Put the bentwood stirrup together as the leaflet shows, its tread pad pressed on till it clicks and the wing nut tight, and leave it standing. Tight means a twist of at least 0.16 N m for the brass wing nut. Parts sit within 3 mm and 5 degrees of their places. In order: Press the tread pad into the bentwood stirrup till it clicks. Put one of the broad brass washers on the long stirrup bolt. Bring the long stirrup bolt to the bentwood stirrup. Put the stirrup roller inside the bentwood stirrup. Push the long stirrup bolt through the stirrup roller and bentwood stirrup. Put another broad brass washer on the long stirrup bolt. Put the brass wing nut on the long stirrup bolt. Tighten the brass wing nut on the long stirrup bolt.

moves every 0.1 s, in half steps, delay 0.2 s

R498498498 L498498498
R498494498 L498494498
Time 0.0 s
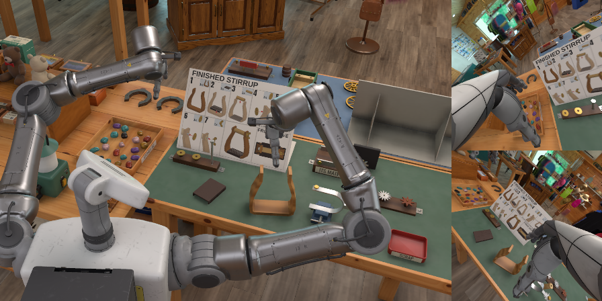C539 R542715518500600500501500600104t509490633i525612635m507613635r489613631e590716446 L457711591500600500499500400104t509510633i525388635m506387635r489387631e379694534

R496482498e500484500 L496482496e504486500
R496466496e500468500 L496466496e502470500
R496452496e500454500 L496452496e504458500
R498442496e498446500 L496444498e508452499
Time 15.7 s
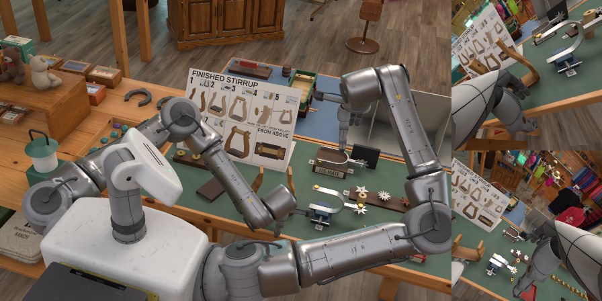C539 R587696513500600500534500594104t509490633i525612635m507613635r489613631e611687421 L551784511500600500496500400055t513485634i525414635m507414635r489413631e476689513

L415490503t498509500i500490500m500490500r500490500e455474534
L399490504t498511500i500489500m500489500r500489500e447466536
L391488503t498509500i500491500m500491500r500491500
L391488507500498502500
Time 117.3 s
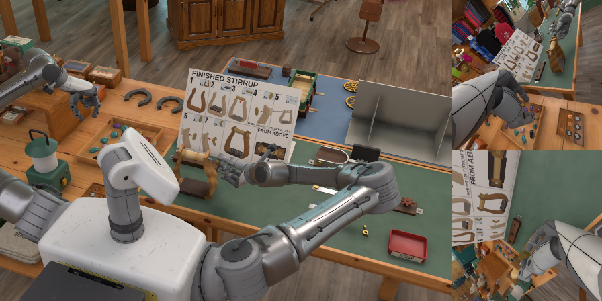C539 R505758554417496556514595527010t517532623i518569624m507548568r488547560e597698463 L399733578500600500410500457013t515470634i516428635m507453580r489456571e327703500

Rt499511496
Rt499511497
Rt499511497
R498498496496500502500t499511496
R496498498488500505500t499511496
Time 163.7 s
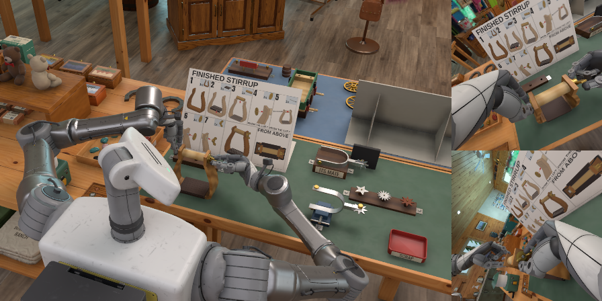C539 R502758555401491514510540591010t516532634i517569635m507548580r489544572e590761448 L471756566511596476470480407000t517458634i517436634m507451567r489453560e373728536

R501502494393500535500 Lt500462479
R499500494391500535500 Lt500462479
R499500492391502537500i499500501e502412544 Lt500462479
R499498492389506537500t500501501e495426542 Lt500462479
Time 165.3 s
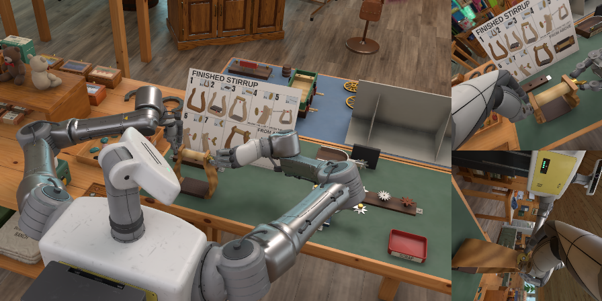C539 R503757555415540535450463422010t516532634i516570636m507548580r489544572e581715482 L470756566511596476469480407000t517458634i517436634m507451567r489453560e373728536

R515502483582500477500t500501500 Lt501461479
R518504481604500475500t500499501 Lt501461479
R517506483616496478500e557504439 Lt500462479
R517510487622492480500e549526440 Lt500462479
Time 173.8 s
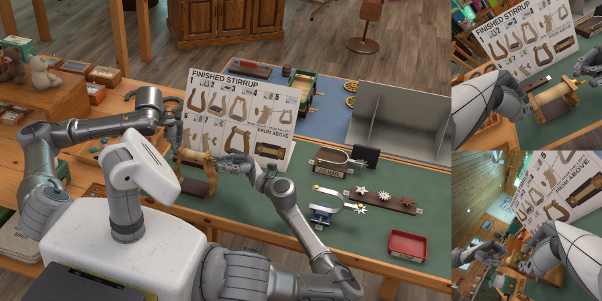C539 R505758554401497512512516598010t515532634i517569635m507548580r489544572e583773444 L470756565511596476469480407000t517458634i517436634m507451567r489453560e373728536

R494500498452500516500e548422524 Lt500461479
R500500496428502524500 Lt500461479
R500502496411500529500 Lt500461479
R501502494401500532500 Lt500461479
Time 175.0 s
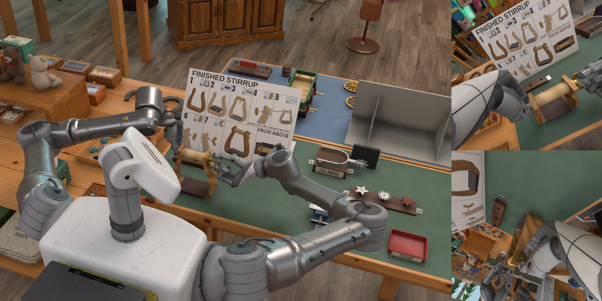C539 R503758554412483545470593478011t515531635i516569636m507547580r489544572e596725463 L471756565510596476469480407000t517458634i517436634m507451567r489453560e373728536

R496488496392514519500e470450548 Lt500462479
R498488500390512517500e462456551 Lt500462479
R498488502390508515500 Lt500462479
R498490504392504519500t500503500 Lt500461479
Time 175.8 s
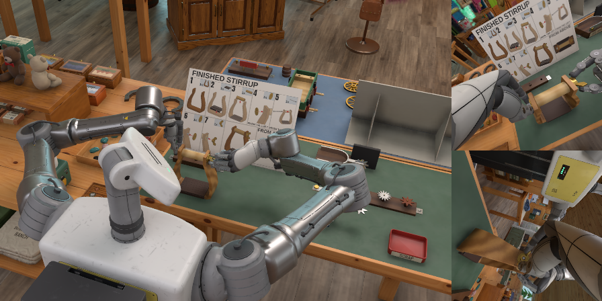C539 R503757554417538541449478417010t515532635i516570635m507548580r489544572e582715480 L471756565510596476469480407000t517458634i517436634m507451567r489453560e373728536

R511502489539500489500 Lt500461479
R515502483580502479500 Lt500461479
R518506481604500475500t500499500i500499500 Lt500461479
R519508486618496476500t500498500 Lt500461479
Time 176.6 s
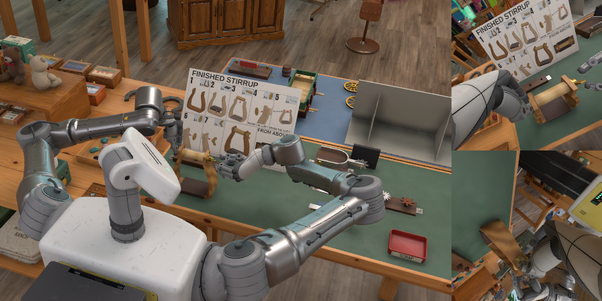C539 R507758552419506558454555430009t516533634i516569635m507548580r489544572e596717464 L470756565511596476469480407000t517458634i517436634m507451567r489453560e373728536

R506504504617478472500 Lt500461479
R504502504613482465500e506558472 Lt500461479
R502500504611488463500 Lt500461479
R502498502611494463500 Lt500461479
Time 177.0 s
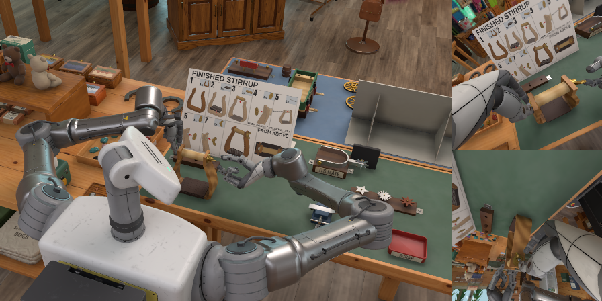C539 R509758552410481538476597493009t516533634i516569635m507548580r489544572e599729456 L470756565511596476469480407000t517458634i517436634m507451567r489453560e373728536

R502496502609498463500 Lt500461479
R500496502609500463500 Lt500461479
R498494502607502465500 Lt500461479
R500496500593502472500e443632463 Lt500461479
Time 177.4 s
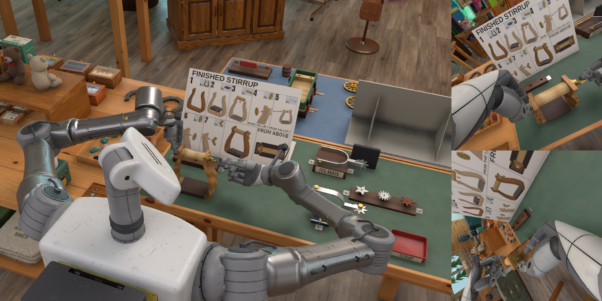C539 R509758553403485519501576565009t516533634i516569635m507548580r489544572e598747448 L471756565511596476469480407000t517458634i517436634m507451567r489453560e373728536

R500496500572502480500 Lt500461479
R494498499541500489500 Lt500461479
R488500501 Lt500461479
R490498501 Lt500461479
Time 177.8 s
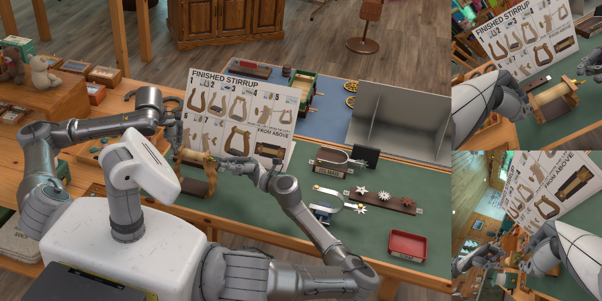C539 R509758553401496513512524596009t516533634i517569635m507548580r489544572e588768442 L471756565511596476469480407000t517458634i517436634m507451567r489453560e373728536

Lt500461479
Lt500461479
Lt500461479
Lt500461479
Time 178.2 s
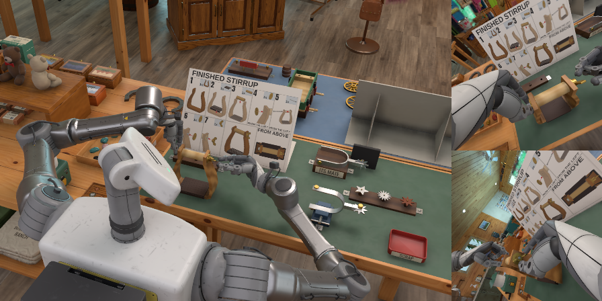C539 R508758553401496513511522597009t516533634i516569635m507548580r489544572e587769443 L471756565511596476469480407000t517458634i517436634m507451567r489453560e373728536

Lt500461479
R498498498502500500500 Lt500461479
R500498496508500497500 Lt500461479
R500498498514500495500e478528498 Lt500461479
R492496501e472530504 Lt500461479
R477498506504500498500e475520514 Lt500461479
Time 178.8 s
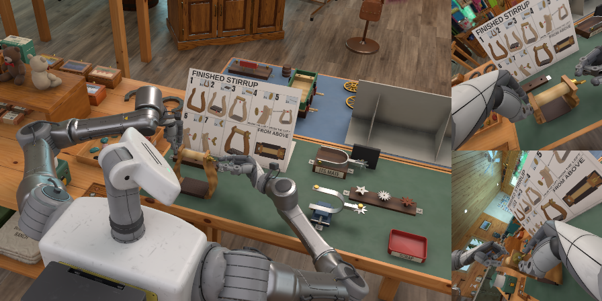C539 R508758553401497513512517598009t516533634i516569635m507548580r489544572e585771442 L471756565511596476469480407000t517458634i517436634m507451567r489453560e373728536

R473498508 Lt500461479
R475498506496500502500 Lt500461479
R486500501477500508500 Lt500461479
R494500498452500516500 Lt500461479
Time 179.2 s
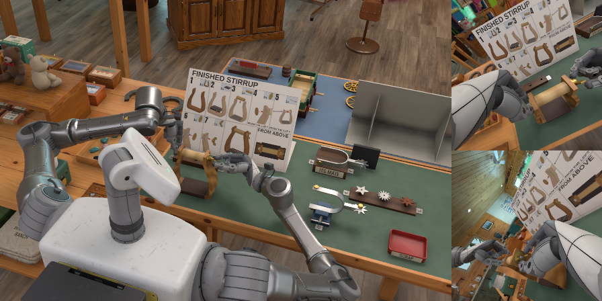C539 R503758555401497512512516598009t516533634i516569635m507548580r489544572e582773445 L471756565511596476469480407000t517458634i517436634m507451567r489453560e373728536

R498500496428500524500 Lt500461479
R498502496409500529500 Lt500461479
R501502494401500532500i499499500e544370546 Lt500461479
R501502494399500532500 Lt500461479
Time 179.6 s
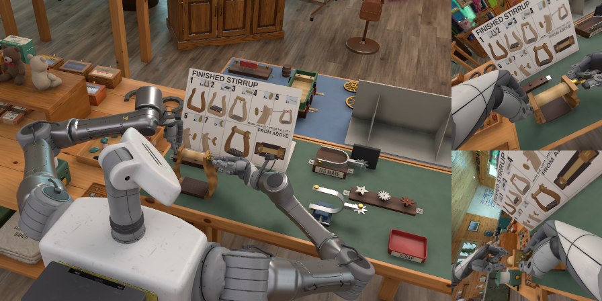C539 R502758555402487516505560580010t516532634i517569635m507548580r489544572e593755451 L471756565510596476469480407000t517458634i517436634m507451567r489453560e373728536

R499500494399500532500i499500500 Lt500461479
R499500494401500532500 Lt500461479
R497498492399506532500t500501500 Lt500461479
R497496490397514532500 Lt500461479
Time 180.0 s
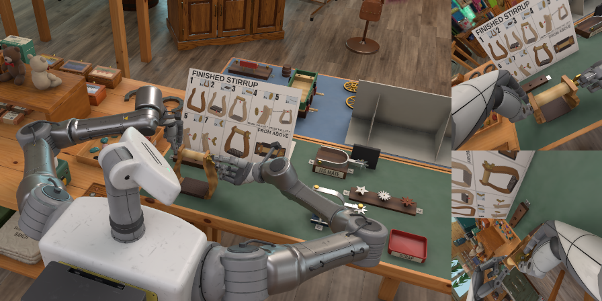C539 R502758555407479530485597521010t515531634i516569635m507547580r489544572e596736458 L471756565511596476469480407000t517458634i518436634m507451567r489453560e373728536

R497492490395518529500e493440532 Lt500461479
R497490492394520525500t500502500 Lt500461479
R497488494392518521500 Lt500461479
R496488496392514519500 Lt500461479
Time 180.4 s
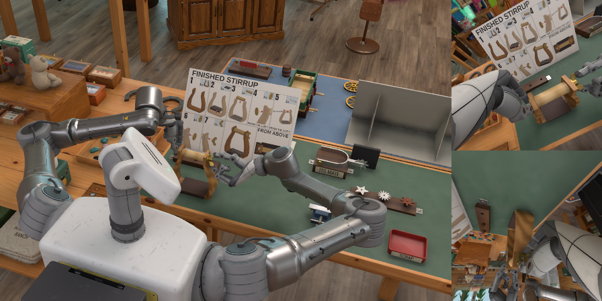C539 R502758554416491553462581455011t515531634i516569635m507547580r489544572e596724464 L471756565510596476469480407000t517458634i517436634m507451567r489453560e373728536

R498488500392512517500 Lt500462479
R498488502390508515500 Lt500462479
R498490504392504519500t501503500e447490558 Lt500462479
R499492506398500524500e441512557 Lt500461479
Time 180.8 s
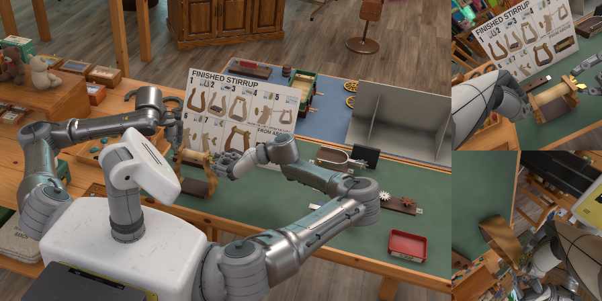C539 R502757554420525555449522417011t515531635i516570635m507548580r489544572e590715473 L471756565510596476469480407000t517458634i517436634m507451567r489453560e373728536

R499496506416500525500e448530546 Lt500461479
R500498502440500521500 Lt500461479
R504500494490500505500 Lt500461479
R511502489539500487500 Lt500461479
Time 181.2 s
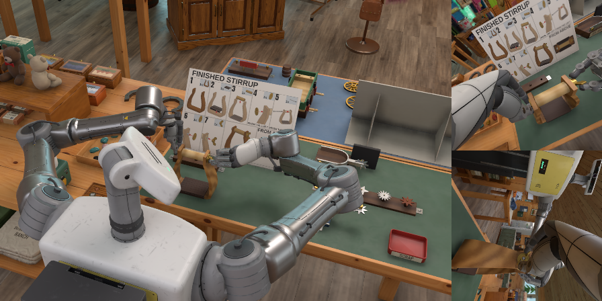C539 R503757555415540535451463421011t515532635i516570636m507548580r489544572e581718481 L471756566511596476469480407000t517458634i518436634m507451567r489453560e373728536

R515504483580502477500t501502499i500499500 Lt500461479
R517504483604500475500e557482443 Lt500461479
R519506486616496478500t500499500e555502438 Lt500461479
R519510488622490480500t500498500e547528440 Lt500461479
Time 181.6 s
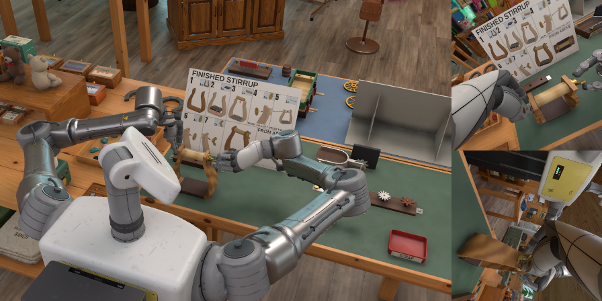C539 R505757553420530552448508415008t516534634i516569636m507547580r489544572e589715473 L470756565511596476469480407000t517458634i517436634m507451567r489453560e373728536

R517510491622486480500e537546447 Lt500461479
R512508497620482478500e526554452 Lt500461479
R508508501618478476500e515560463 Lt500461479
R504506504617478472500 Lt500461479
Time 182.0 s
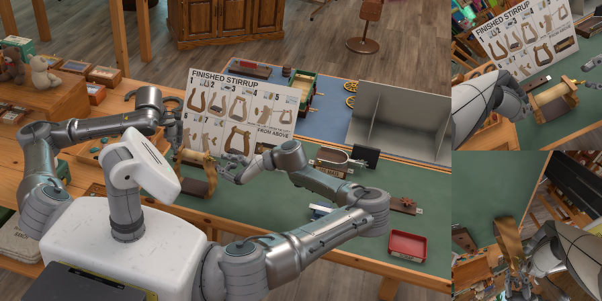C539 R508758552416493554462578450010t516532634i516569636m507547580r489544572e598722461 L470756565511596476469480407000t517458634i517436634m507451567r489453560e373728536

R503502506613482465500 Lt500461479
R502500504611488463500 Lt500461479
R500498502609494463500 Lt500461479
R500496502609498463500 Lt500461479
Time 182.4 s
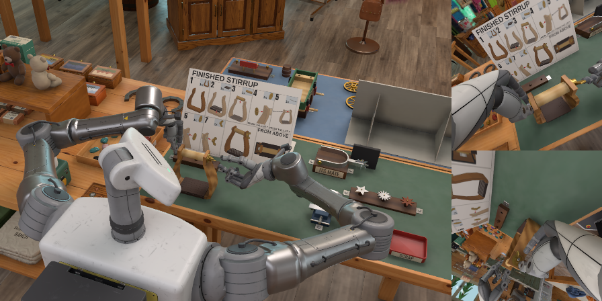C539 R509758553406480529486597522010t516532634i516569636m507547580r489544572e599734454 L471756565511596476469480407000t517458634i517436634m507451567r489453560e373728536

R500494502609500463500 Lt500461479
R500496500605502467500e455628458 Lt500461479
R500496500591502471500 Lt500461479
R500496500572502478500 Lt500461479
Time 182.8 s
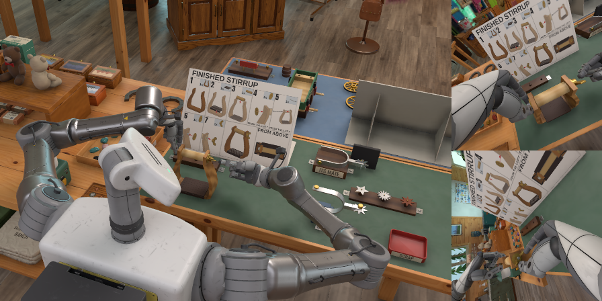C539 R509758553402490515507554584010t516532634i516569636m507547580r489544572e595755446 L471756565511596476469480407000t517458634i517436634m507451567r489453560e373728536

R494498499541500489500 Lt500461479
R488500501516500497500 Lt500461479
R488498501 Lt500461479
Lt500461479
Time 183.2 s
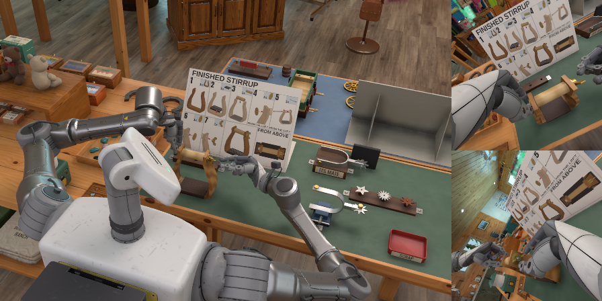C539 R508758553401497513512522597010t516532634i516569636m507547580r489544572e586770442 L471756565511596476469480407000t517458634i517436634m507451567r489453560e373728536

Lt500461479
Lt500461479
Lt500461479
Lt500461479
Lt500461479
R502498498504500498500 Lt500461479
R504498498510500497500 Lt500461479
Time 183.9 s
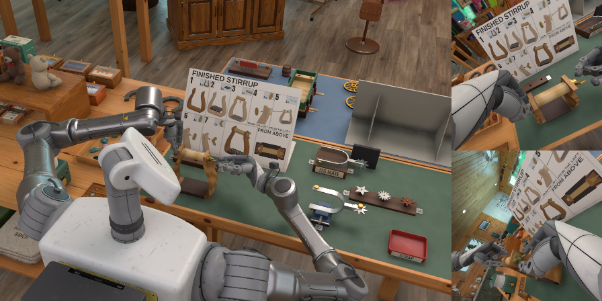C539 R508758553401496513512522597010t516532634i516569636m507547580r489544572e586770443 L471756565511596476469480407000t517458634i517436634m507451567r489453560e373728536

R502498496512500497500 Lt500461479
R498498498512500497500 Lt500461479
R488498501508500497500 Lt500461479
R477496506 Lt500461479
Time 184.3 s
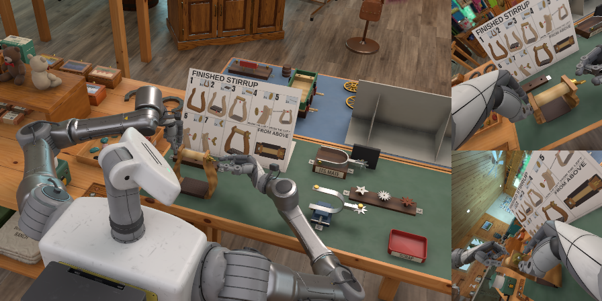C539 R508758553401497513512514598010t516532634i516569636m507547580r489544572e583773442 L471756565511596476469480407000t517458634i517436634m507451567r489453560e373728536

R471496508 Lt500461479
R475498506494500501500 Lt500461479
R484500501467500511500 Lt500461479
R494500498436500523500 Lt500461479
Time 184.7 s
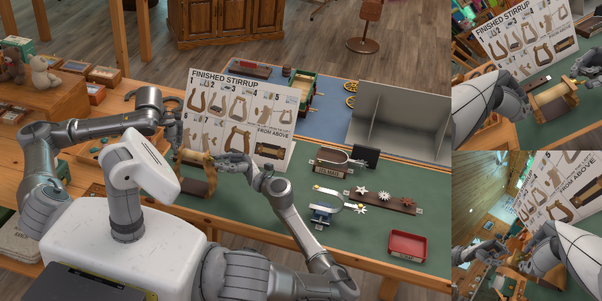C539 R503758555401498513512514598010t516532634i516569636m507547580r489544572e582773445 L471756565511596476469480407000t517458634i518436634m507451567r489453560e373728536

R500502496419500527500e569374538 Lt500461479
R501504494415500527500 Lt500461479
R501502494413500527500 Lt500461479
R499502494413500527500 Lt500461479
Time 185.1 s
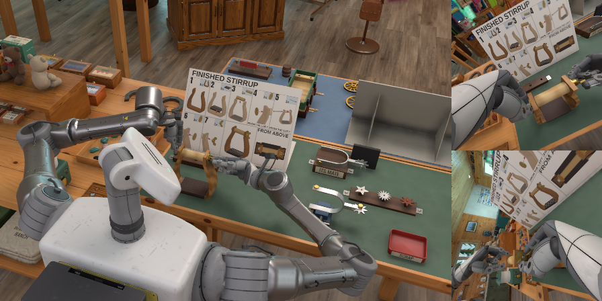C539 R502758555402486517505562579010t515532634i517569636m507547580r489544572e594752451 L471756565510596476469480407000t517458634i518436634m507451567r489453560e373728536

R499500494413500527500 Lt500461479
R499500494418498525500i499501500 Lt500461479
R500498496436498519500 Lt500461479
R500498496455500514500t500502500 Lt500461479
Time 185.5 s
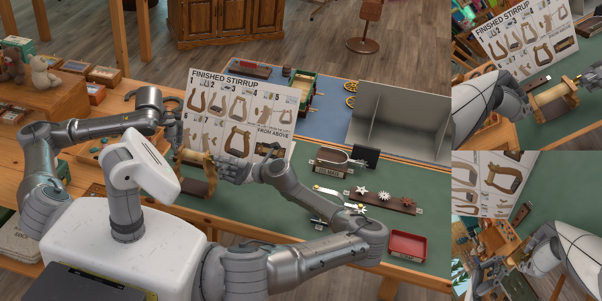C539 R502758555406479528488595529011t515531634i517569636m507547580r489544572e597735458 L471756565510596476469480407000t517458634i518436634m507451567r489453560e373728536

R499498494459504513500 Lt500461479
R499498494453506514500 Lt500461479
R499496494455508514500e497472516 Lt500461479
R498496496465506511500t500503500 Lt500461479
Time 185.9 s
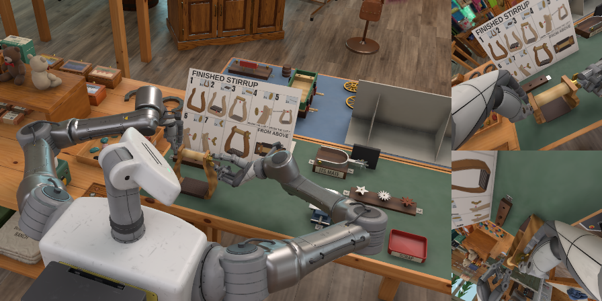C539 R502758555409480537477597497011t515531635i516570636m507547580r489544572e596730461 L471756565510596476469480407000t517458634i518436634m507451567r489453560e373728536

R498496496479504506500 Lt500461479
Rt501503499 Lt500461479
Ri500499499 Lt500461479
Lt500461479
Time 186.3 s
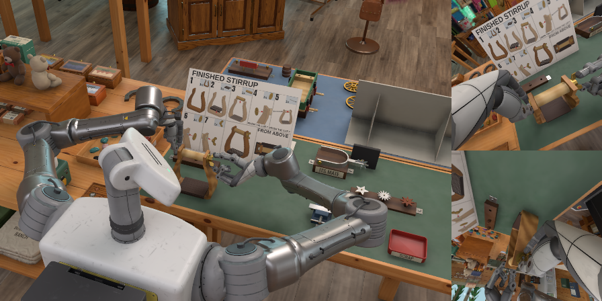C539 R502758554412482543472594481011t515532635i516570636m507548580r489544572e596727462 L471756565511596476469480407000t517458634i518436634m507451567r489453560e373728536

Lt500461479
Lt500461479
R500498498498500500500i499499500 Lt500461479
R496498496488504503500 Lt500461479
R492498495475508506500 Lt500461479
R492498495469508509500t501503499i500498500 Lt500461479
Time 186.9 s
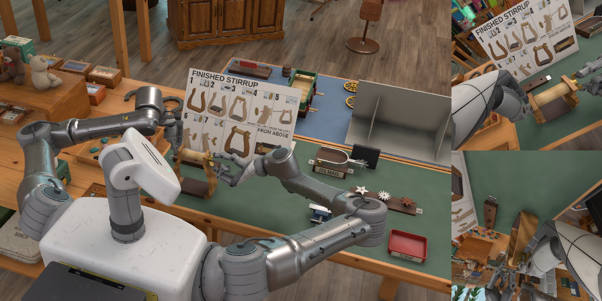C539 R502758554412483545471593478011t515532634i516570635m507548580r489544572e596726462 L471756565511596476469480407000t517458634i518436634m507451567r489453560e373728536

R496496496467506509500 Lt500461479
R496496496467506509500 Lt500461479
R496496498469506507500 Lt500461479
R498496498480504504500t501504500i499499500 Lt500461479
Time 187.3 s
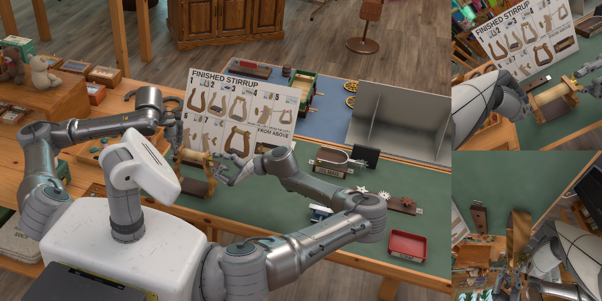C539 R502758554416489553464584460011t515531634i517569635m507547580r489544572e596723464 L471756565510596476469480407000t517458634i518436634m507451567r489453560e373728536

Lt500462479
Lt500462479
Ri499499500 Lt500462479
R498498498498500502500t501505499 Lt500462479
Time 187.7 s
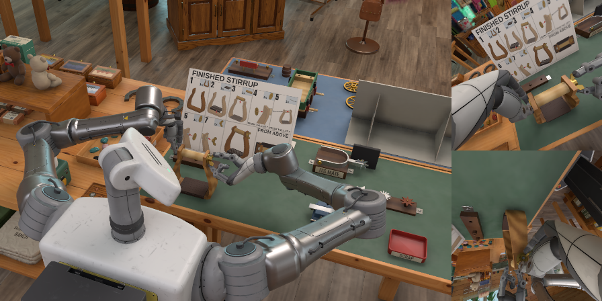C539 R502758554417492555462580453011t515531635i516569636m507547580r489544572e595722464 L471756565510596476469480407000t517458634i518436634m507451567r489453560e373728536

R496498498486502505500 Lt500462479
R496496498473504506500 Lt500462479
R496496498480502504500 Lt500462479
Lt500462479i510548467
R498498498498500500500 Lt500462480
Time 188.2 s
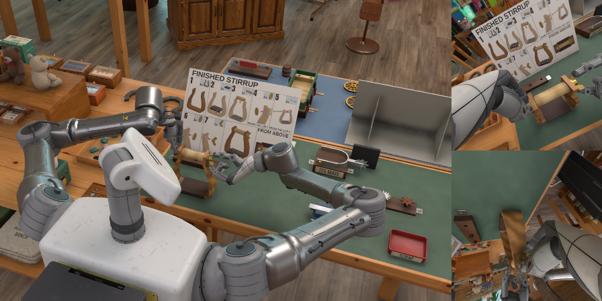C539 R502758554418496557458572445010t515531635i516569636m507547580r489544572e595720465 L470756565510596476469480407000t517457634i517435634m507451567r489453560e373728536

Ri499500499 Lt500462480
Lt500462480
R498498498496500502500 Lt500462480
R498498498486502505500 Lt500462480
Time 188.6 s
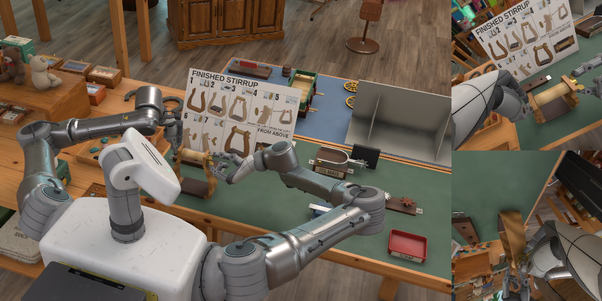C539 R502758554418497557459572445011t515532635i516569635m507548580r489544572e595720466 L470756565510596475469480407000t517457634i518435634m507451567r489453560e373728536

R498496496475504506500 Lt500462479
R498496498480502504500t501506498 Lt500462479
R498498498 Lt500462480
Lt500463480
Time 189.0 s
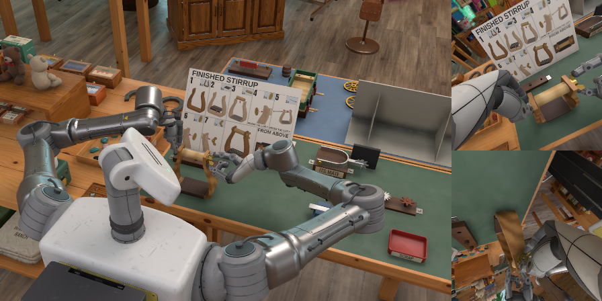C539 R502758554419502559456564437011t515532634i516569635m507548580r489544572e594719467 L470756565510596475469480407000t517457633i518435635m507451567r489453560e373728536

Lt500463480
R498498498496502500500i499499500 Lt500463480
R498498498484502503500 Lt500463480
R498496498473504506500e489486517 Lt500463480
R498496498480502504500 Lt500463480
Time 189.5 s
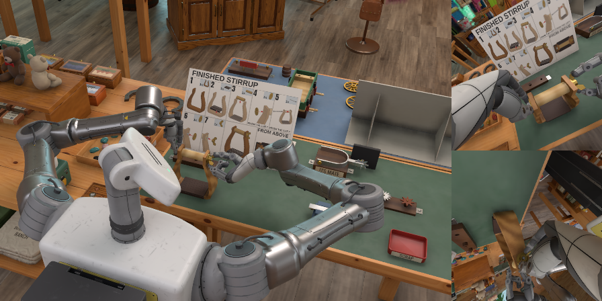C539 R502758554419503559455562436011t515531634i516569635m507548580r489544572e594718467 L470756565510596475469480407000t517457633i518435635m507451567r489453560e373728536

Lt500463480
Rt501507499 Lt500463481
Lt500463481
Lt500463481
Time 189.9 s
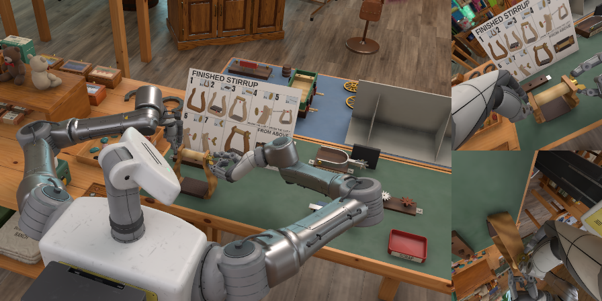C539 R501758554420508559454554430011t515531634i516569635m507548580r489544572e593716468 L470756565510596475469479407000t517457633i518435635m507451567r489453560e373728536

R498498498496502502500 Lt500463480
R498498498488502503500 Lt500463480
R498498498484502503500 Lt500464480
Ri499499500 Lt500464481
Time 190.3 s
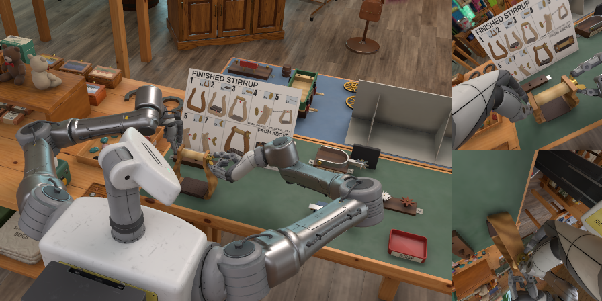C539 R502758554420508560453553430011t515532634i516569635m507548580r489544572e593716469 L470756565510596475469479407000t517457633i517434635m507451567r489453560e373728536

R498498498496500502500t501508498 Lt499464481
Lt499465481
Lt499465481
Lt499465481
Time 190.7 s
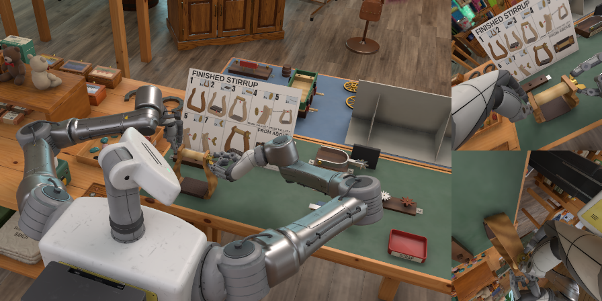C539 R502757554420511559452549427010t515532634i516569636m507548580r489544572e593715469 L470756565510596475469479407000t518456633i517434635m507451567r489453560e373728536

R498498498492502503500 Lt499465481
R498498498486502503500i500498500 Lt499465481
R498498498486502503500 Lt499465481i510550466
Lt499465481
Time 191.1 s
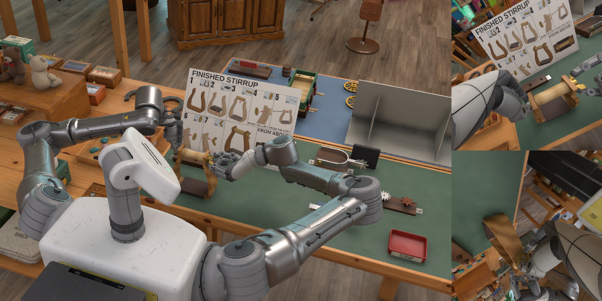C539 R502757554421513559451545425011t515532634i516569636m507547580r489544572e592715470 L470756565510596475469479407000t518456633i517434635m507451567r489453560e373728536

Lt499465482
Lt499465482
Lt499465482
R498500500492500501500t502509498i499499499 Lt499465481
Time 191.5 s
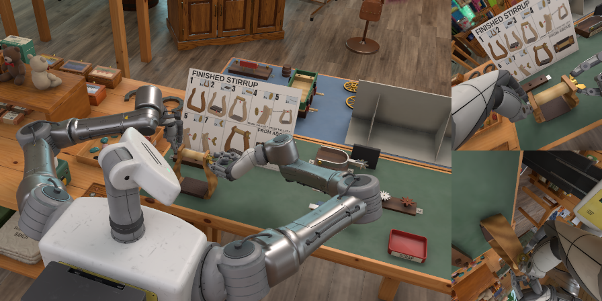C539 R502757554421514559451543424011t515531634i517569636m507547580r489544572e592715470 L470756565510596475469479407000t518456633i518433635m507451567r489453560e373728536

R498498500484500503500 Lt499465481
R498498500486502503500 Lt499465481
R498500498i498499500 Lt499466482
Ri498498500 Lt499466482
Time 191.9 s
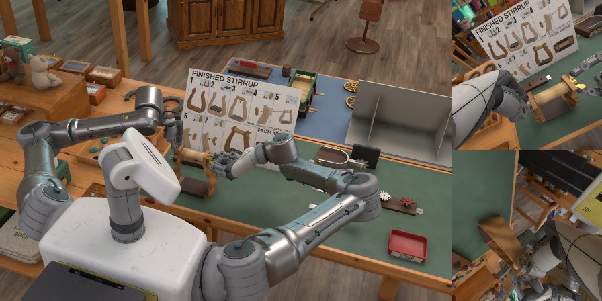C539 R501757554421518558450537421010t515532634i517569635m507548580r489544572e591714471 L470756565510596475469479407000t518456633i517433635m507451567r489453560e373728536

R498500498498500502500 Lt499466482
Lt499466482
Lt499466482
R498500498492500501500 Lt499466482
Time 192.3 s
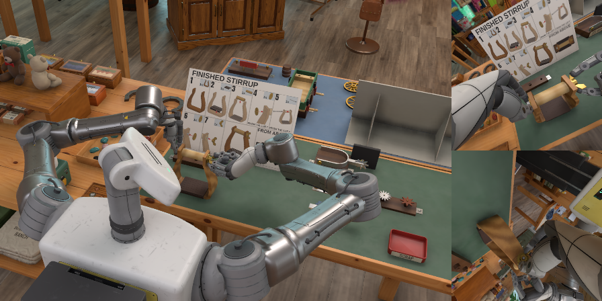C539 R502757554421518558450536421010t515532634i516569636m507547580r489544572e591714471 L470756565510596475469479407000t518456633i517433635m507451567r489453560e373728536

R498498498484502503500 Lt499466482
R498498498486502503500i499498499 Lt499466482
Lt499466482
R498500498496500502500 Lt499466482
